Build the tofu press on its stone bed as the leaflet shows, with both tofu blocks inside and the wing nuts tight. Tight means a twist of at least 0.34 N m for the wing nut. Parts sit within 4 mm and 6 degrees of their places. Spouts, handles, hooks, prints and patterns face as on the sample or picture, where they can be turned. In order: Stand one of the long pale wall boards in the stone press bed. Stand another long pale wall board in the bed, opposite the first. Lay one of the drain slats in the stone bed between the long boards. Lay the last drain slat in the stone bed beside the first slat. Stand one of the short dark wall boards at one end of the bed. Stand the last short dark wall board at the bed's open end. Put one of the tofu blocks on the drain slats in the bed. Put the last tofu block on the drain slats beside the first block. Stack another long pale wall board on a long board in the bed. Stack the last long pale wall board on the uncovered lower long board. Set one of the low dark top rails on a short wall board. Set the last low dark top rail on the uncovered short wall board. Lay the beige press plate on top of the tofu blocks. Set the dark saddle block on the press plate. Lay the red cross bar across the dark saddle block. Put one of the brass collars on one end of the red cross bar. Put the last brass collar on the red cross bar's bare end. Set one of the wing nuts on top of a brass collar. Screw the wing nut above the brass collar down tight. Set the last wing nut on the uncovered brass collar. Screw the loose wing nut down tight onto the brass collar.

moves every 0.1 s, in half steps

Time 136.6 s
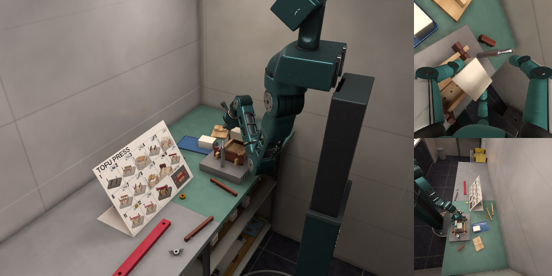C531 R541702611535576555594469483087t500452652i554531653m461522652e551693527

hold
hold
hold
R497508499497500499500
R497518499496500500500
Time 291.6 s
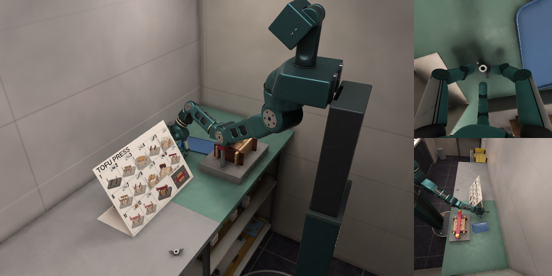C531 R466734606500600500597500523032t500475651i520512651m479512651e521677556

R500540500t500504499i495497499m505497499
R500534500t500511496i487492494m513492495
R500524500t500501500i499500500m500500501
R500512500t500496502i506503503m495503503
Rt500493503i509505504m492505504
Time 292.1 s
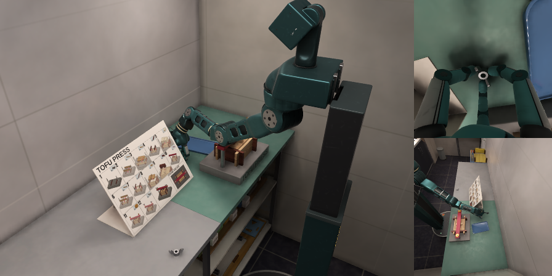C531 R466740606500600500597500523029t500476652i519511652m480512652e520676556

hold
Ri502501501
Rt500502500i498499500m502499500
Rt500505500i496498500m504498500
Ri495497500
Rt500505500i496498500m504498500
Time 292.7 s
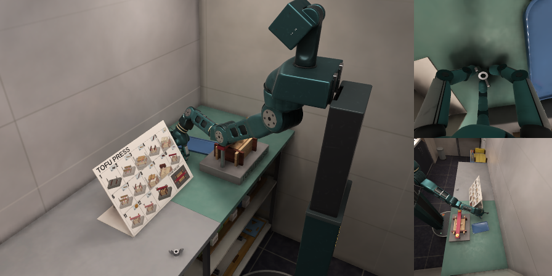C531 R466740606500600500597500523027t500479652i519511652m481511652e520676556

Rt500505500i496497500m504498500
Rt500505500i496497500m504498500
R500502500t500505500i496497500m504498500
R500502500t500500499i500500499m505497500
Rt500499499i500500499
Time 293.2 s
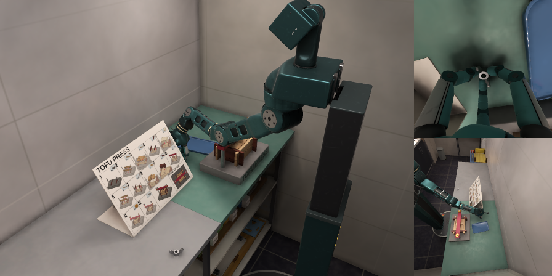C531 R466740606500600500597500523018t500483653i516509653m485509653e520676556

R500502500m506497499
Rt500504499i495497498m505497497
Rt500510496i487493494m512493493
Rt500512495i484491492m514492491
hold
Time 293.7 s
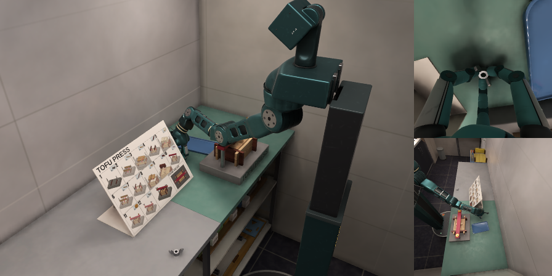C531 R466740606500600500597500523014t500484652i515508652m489506652e520676556

Rt500511495
Rt500512495
Ri485491492
Rt500512494m514492491
Ri484491491
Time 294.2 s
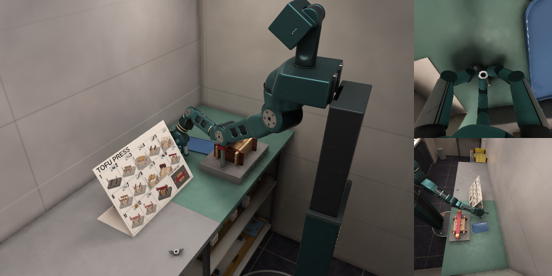C531 R466740606500600500597500523013t500484652i514508652m489506652e520676556

Rt500513494
Ri483491491m515491491
Rt500514493i483490490
R500494500m515491490e499490503
R500482500i482490490m516491490e499478503
R498466501t500515492i482490489e499464503
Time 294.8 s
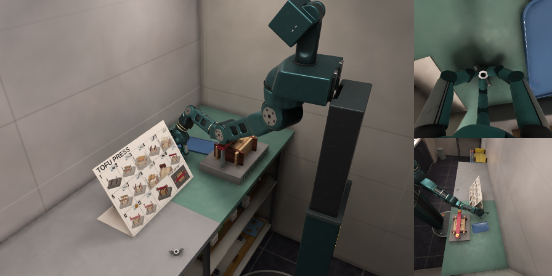C531 R466738606500600500597500523013t500484652i514508652m489506652e520674556

R500454500i481490489e499458503
R500444500m517490489e500456500
R502444499t500516492i481489488e500456500
R501450497i480489488e500456500
R500456500e500454500
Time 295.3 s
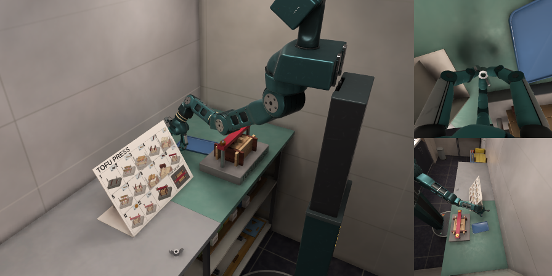C531 R466724606500600500597500523013t500484652i514508652m489506651e521663556

R500456500e499452503
R500454500e499454503
R500454500e501454502
R500454500e499454503
R500456500e499454503
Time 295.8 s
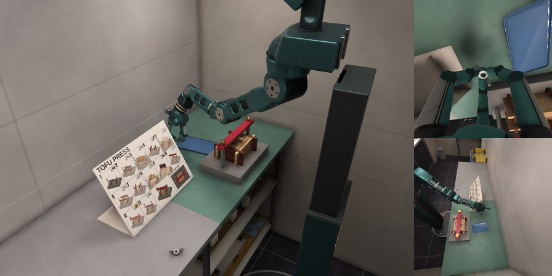C531 R466712606500600500597500523013t500484652i514508652m489506651e520650556

R499456498e500456500
R499456498e500454500
R500462500e499452503
R500474500e499460503
hold
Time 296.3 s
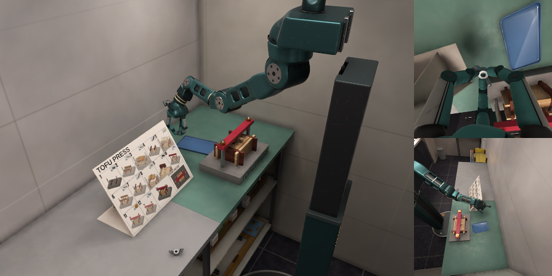C531 R466703606500600500597500523013t500484652i514508652m489506651e520638556

hold
hold
Rt500516491i480489488m516490490
hold
R503496501
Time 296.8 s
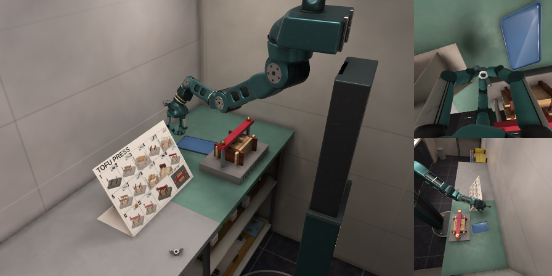C531 R466703606500600500597500523013t500484652i514508652m489506652e520638556

R512490504
R525482511498502501500
R551476518497504499500
R575474527497504499500
R590474529497504499500
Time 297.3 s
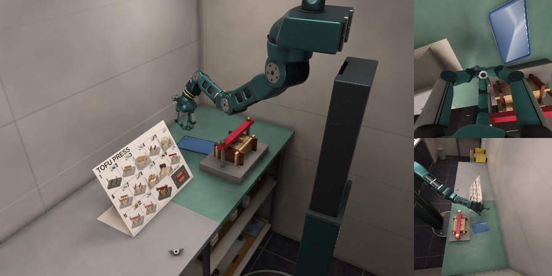C531 R478698611500600499598500521013t500484652i514508652m489506652e526641557

R598474527499506498500
R599474524
R599476520499504498500
R597476521
R599476520500502500500
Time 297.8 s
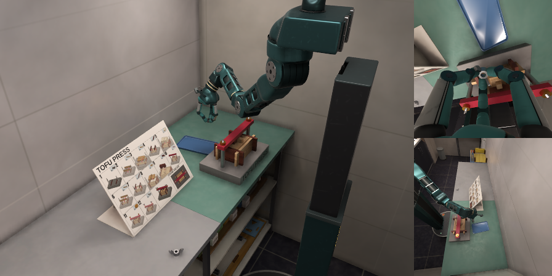C531 R505691617500600498599500517013t500484652i514508652m489506652e540646559

R601474523500502500500i480490488m515490491
R599474524499504498500i480490488m515490491
R597476525501506497500i480490487m515490490
R598478527502506499500i480490487m515490490
R600480526500506500500i480490488m515490490
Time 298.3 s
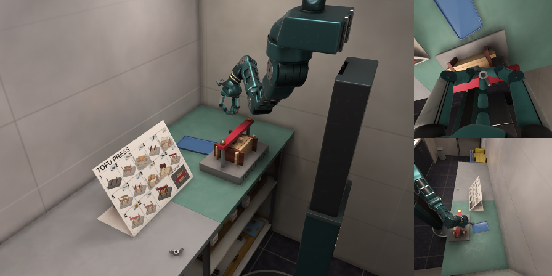C531 R531685624500600499599500513013t500484652i514508652m489506652e553645562

R598480527500508500500i480490488m515490490
R593482526502510499500t500517491i480490488m515490490
R583488522500510500500i480490488m515490490
R558500514500506500500i480490488m515490490
R526512508i480490488m515490490
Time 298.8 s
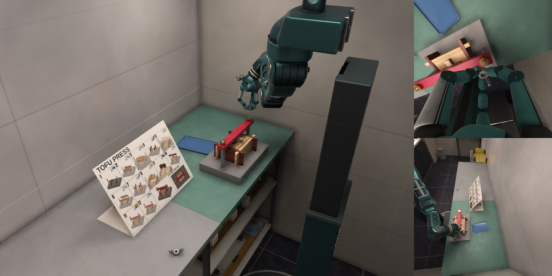C531 R552683629499600499600501506013t500484652i514508652m489506652e564640566

R505514501502502499500i480490488m515490490
Ri480490488m515490491
Ri480490488m515490491
Ri480490488m515490491
Ri480490488m515490490
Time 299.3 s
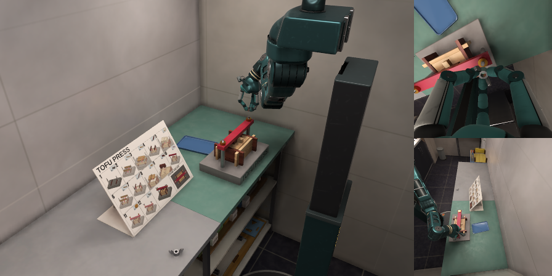C531 R552684629500600500600500505013t500484652i514508652m489506652e565641566

R500510500t499517491i480490488m515490490
R499522498t499517491i480490488m515490490
R498530497t499517491i480491488m515490491
R498532497t499517491i480491488m515490491
R500526500t499517491i479491488m515490491
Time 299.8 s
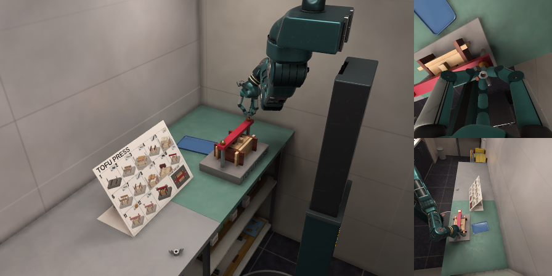C531 R552691629500600500600500505013t500484652i514508652m489506652e564642565

R500518500t499517491i479491488m515490490
R500512500t499517491i479491488m515490490
R500510500t499517491i479491488m515490490
Rt499517491i479491488m515490491
R500502500t499517491i479491488m515490491
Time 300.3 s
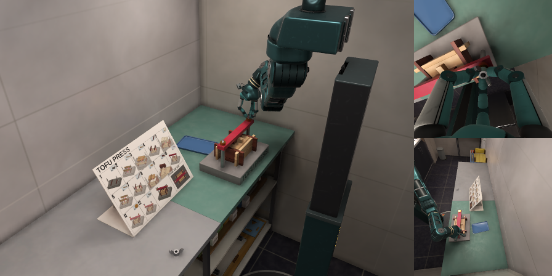C531 R552693629500600500600500505013t500484652i514508652m489506652e564643564

Rt499517491i479491488m515490491
Rt499517491i479491488m515490490
Rt499517491i479491488m515490490
Rt499517491i479491488m515490491
R500500500502502499500t499517491i479491488m515490491
R498502501502528499500t499517491i479491488m515490491
R498504501500558500500t499517491i479491488m515490491
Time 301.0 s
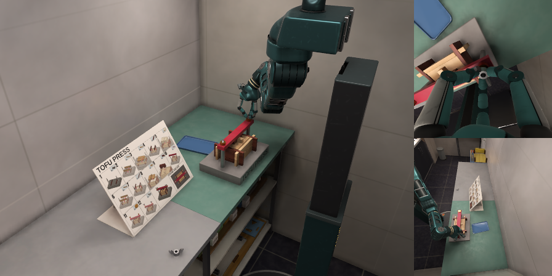C531 R552694629500600500600500492013t500484652i514508652m489506652e564644563

R498504501500572500500t499517491i479491488m515490490
R498502501500572500500t499517491i479491488m515490491
R498502501500550500500t499517491i479491488m515490491
Rt499517491i479491488m514490491
Rt499517491i479491488m515490491
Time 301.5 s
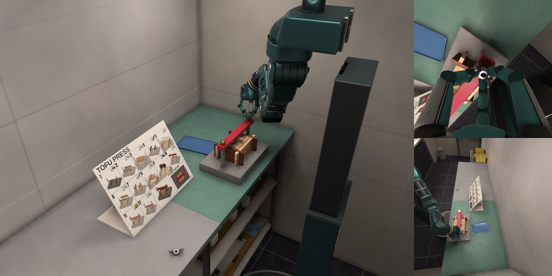C531 R552694629500600500588500452013t500484652i514508652m489506652e563651556

Rt499517491i479491488m515490491
Rt500502497i494498496m501499498
Rt500493500i504502500m496502500
Rt500485504i510506504m493504502
Rt500485504i510506504m490506504
Rt500485503i510506503m490506504
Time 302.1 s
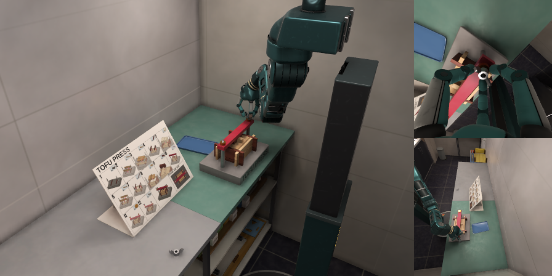C531 R552694629500600500588500452033t500471654i522513655m483510654e563651556

R500500500t500485502i510506502m490506503
Rt500485501i511506502m489506502
Rt500485501i511506502m490506502
Rt500485500i511506501m490506501
Rt500485499i509505500m491505500
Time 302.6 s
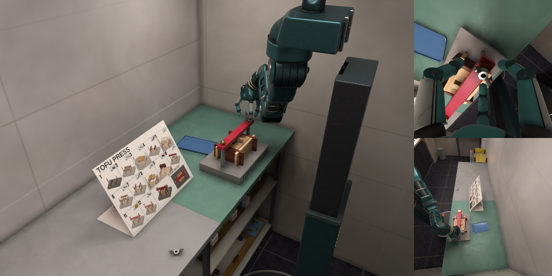C531 R552694629500600500588500452073t500448656i538522658m467519658e563651556

Rt500485498i508505499m492505500
Rt500485498i508505499m492505500
Rt500486497i508505499m492505499
R499500498t500501499i505503496m490506495
R490498495t500508499i507504496m488507495
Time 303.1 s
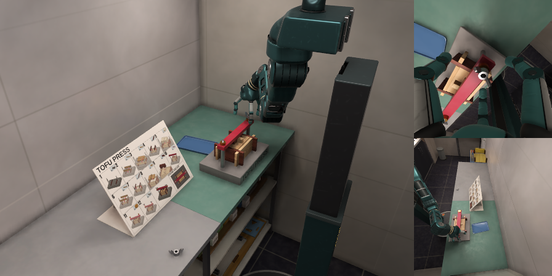C531 R552694629500600500588500452104t500428653i549528656m455526656e563651556

R479496489t500503499i511506497m485509496
R468494482t500495499i512507498m486508498
R460494477i509505499
R464494480
R475496482
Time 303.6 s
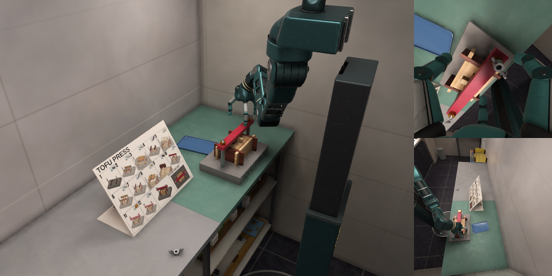C531 R544693624501600500588500452127t500428653i562536652m438536652e559654553

R491498473
R503500458500498500500
R495500454501496502500
R477500458501496502500
R458500474498496501500
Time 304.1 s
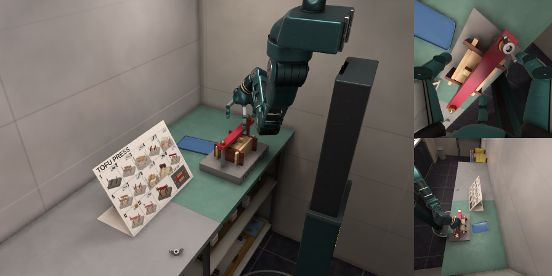C531 R541692615500600501589501454129t500428652i565537652m438536652e558659545

R452502490497496499500
R453500512500496500500i496498501
R462500530500496500500i495497501
R479500543500494500500i493496502
R498498550
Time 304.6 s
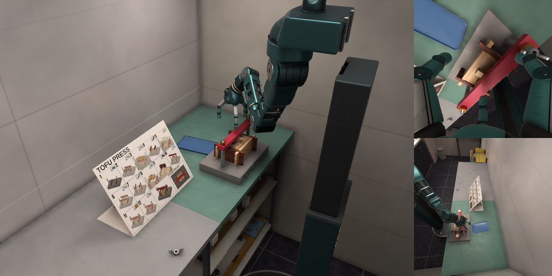C531 R531693618500600500590500457127t500428652i562536652m438536652e554657549

R521500546500494500500i498499501
R540500534
R549502512501496502500i502501500
R552500494501496502500i504502499
R546500472500496500500i505503499
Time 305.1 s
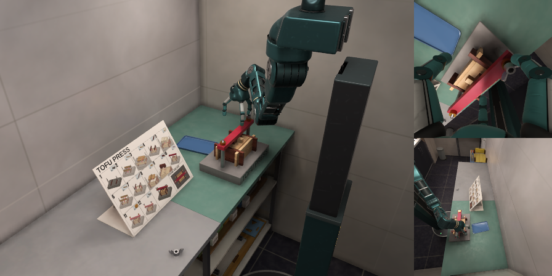C531 R540693625500600500592500461124t500428652i558533654m438536652e558653554

R532500457500496500500i506503498
R511502449500496500500i507504498
R492500449500496500500i505503499
R472500458
R459500471497498499500
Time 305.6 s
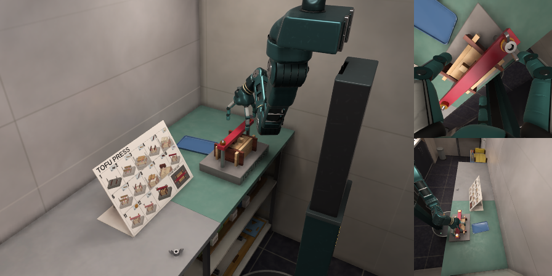C531 R542693613499600501593501464131t500428652i567539651m438536652e559659545

R451500492497496499500i497498500
R452500513500496500500i495497501
R464500533500496500500i494496501
R479500546500494500500i493496502
R501498551i495497501
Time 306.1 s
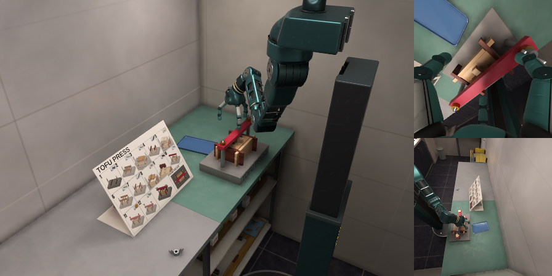C531 R532693617500600500594500467127t500428652i562536652m438536652e555656549

R519500547501498502500i498499501
R539500533
R550500514i503502500
R551500492i505503499
R544502473
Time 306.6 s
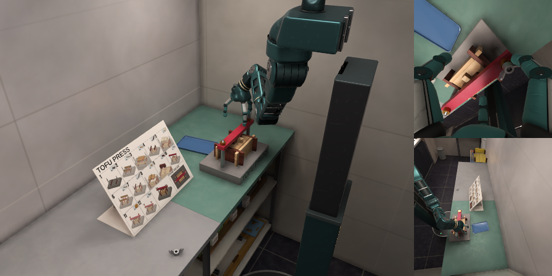C531 R541693623499600500595501468124t500428652i558534654m438536652e559653554

R527502460i506503499
R510500452i506503499
R489500451
R471500459i502501499
R456500478i499499500
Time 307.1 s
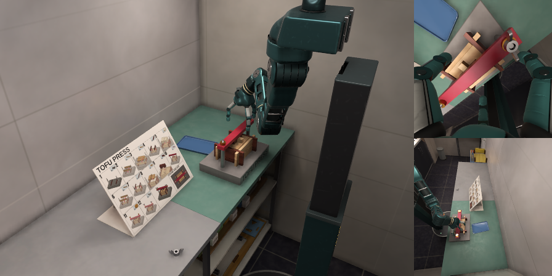C531 R542693613499600501595501468131t500428652i567539652m438536652e559659545

R450500495
R454500516i495497501
R461500536i493496501
R478500548
R498500555i495497501
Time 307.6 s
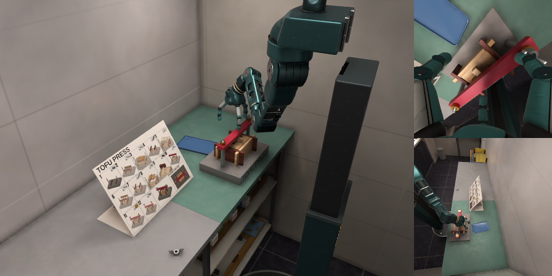C531 R532693617500600500595500467127t500428652i561535652m438536652e555656549

R522500548
R541500533
R551500511i503502500
R550500491i504502500
R541500471i505503500
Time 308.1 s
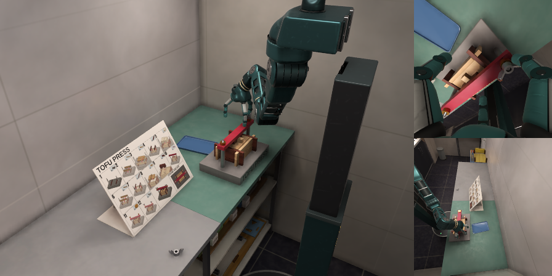C531 R541693623499600500595501468125t500428652i559534653m438536652e559653554

R528500457i505503499
R508502451i505503499
R487502452
R467500461
R455500476
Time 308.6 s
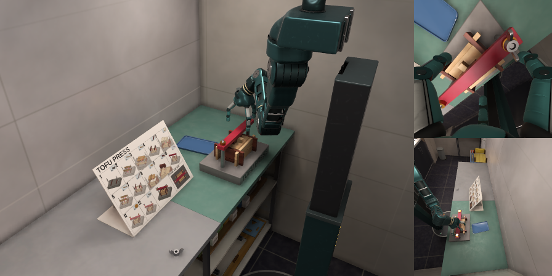C531 R542694613499600501595501468131t500428652i567539652m438536652e559659545

R450500498i497498501
R452500517i495497501
R466500537i493496501
R481500549i493496502
R502498553i496498501
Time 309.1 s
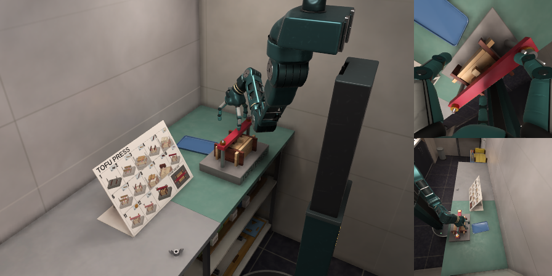C531 R532694617500600500595500467127t500428652i561535653m438536652e555656549

R522500548
R542500531
R551500511i503502499
R549500489i504503499
R540502469i505503499
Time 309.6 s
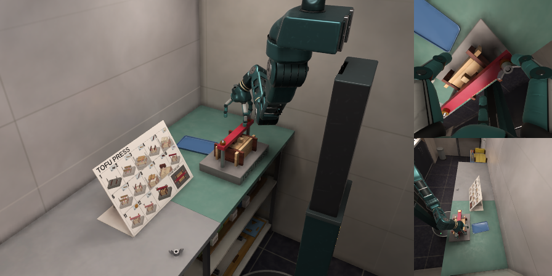C531 R541694623499600500595501468124t500428652i558534653m438536652e559653554

R522500456i506503499
R504500453i506503499
R499500468
R498500485
R500500496
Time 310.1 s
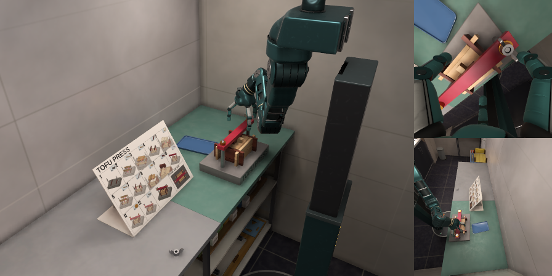C531 R544694615499600501595501469131t500428652i566538652m438536652e560658547

Ri498499500
R500498500i497498500
R500486500i496498501
R500472500499500498500i496497501
R503468510499492498500i495497501
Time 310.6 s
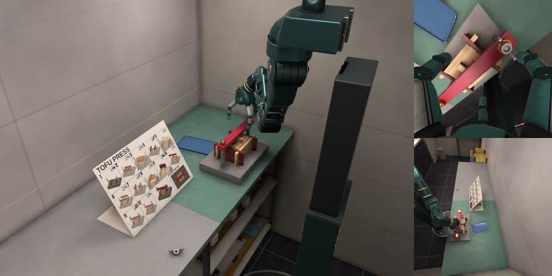C531 R544691615500600500595500468130t500428652i565538652m438536652e560657548

R507474519500482500500i495497501
R512486528500474500500i499499500
R515496533500468500500i501501500
R517500536500466500500
R519500535500466500500
